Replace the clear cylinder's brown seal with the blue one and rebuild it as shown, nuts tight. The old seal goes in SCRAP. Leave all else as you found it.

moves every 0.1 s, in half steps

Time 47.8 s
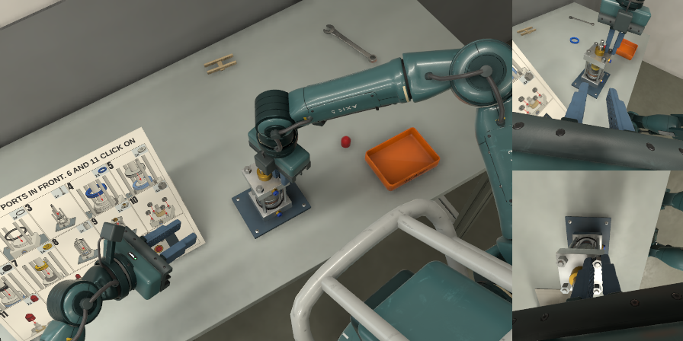C561 R490720364500600500575500434012e563644360 L449700331559547565574500433028e405682221

R500498500502380499500
R498498501502378499500
R498498501502380499500
R498498501500380500500
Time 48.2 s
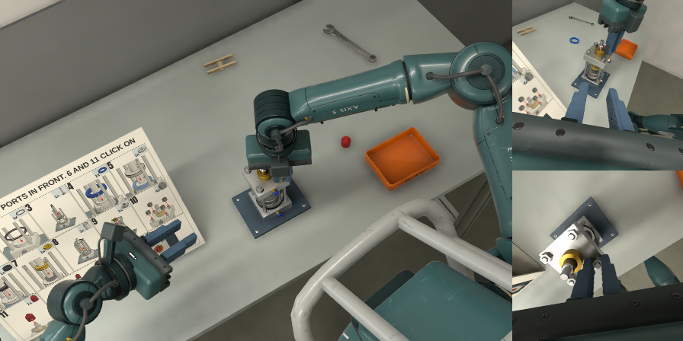C561 R490720364500600500599500515012e564650364 L449700331559547565574500433028e405682221

R498500501500378500500e502518508
R498500501501378502500
R498500501503378501500
R497500499503378501500
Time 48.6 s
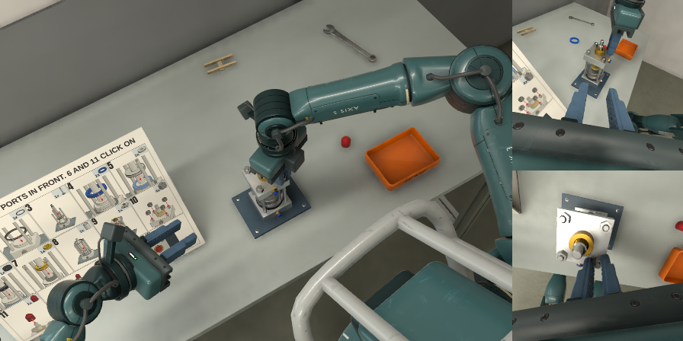C561 R490720364500600500552500585012e564655366 L449700331559547565574500433028e405682221

R497500499500378500500
R497500499500378500500
R497500499500378500500e504514505
R497500499501378502500
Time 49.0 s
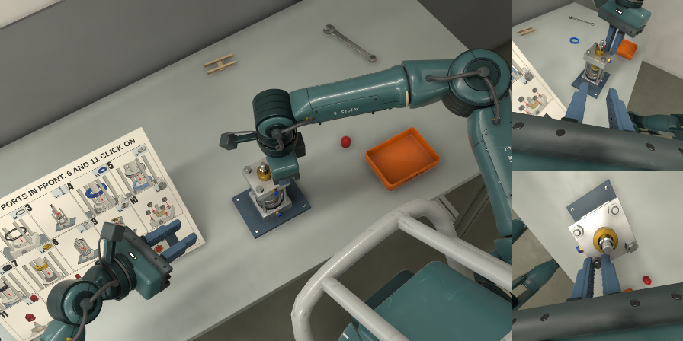C561 R490720364501600500468500595012e565659367 L449700331559547565574500433028e405682221

R497500499501378502500
R497500499500378500500
R499500498502378499500
R499500498503378501500
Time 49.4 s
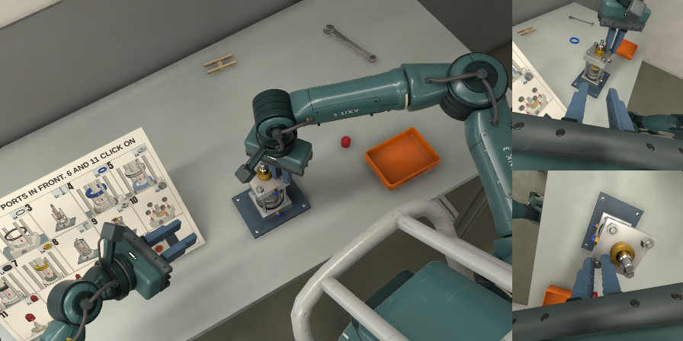C561 R490720364500600501407500536012e565663368 L449700331559547565574500433028e405682221

R499500498500380500500e501508502
R499500498500380500500
R499500498500378500500
R499500498500378500500
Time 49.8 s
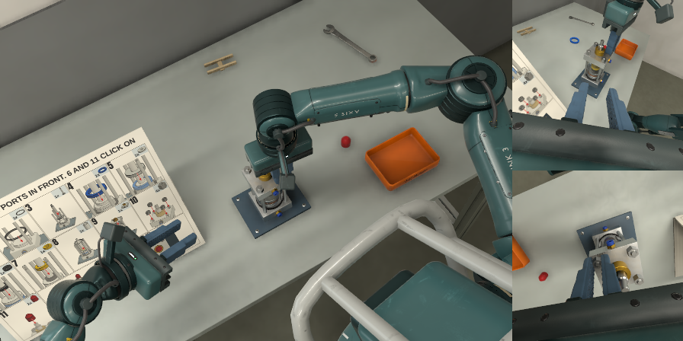C561 R490720364500600500412500452012e565665369 L449700331559547565574500433028e405682221

R499500498500386500500
R499500498500426500500
R499500498500470500500
hold
